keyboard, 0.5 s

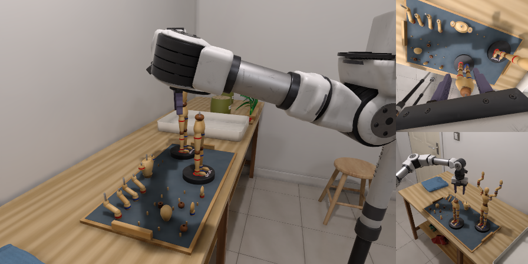R -64 208 808, 2 100 0, -20 1 98, 51. Base. Camera 486, 0 34 94, 100 -1 0

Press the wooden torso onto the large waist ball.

> a45 f43 s2 i1 e40 z3
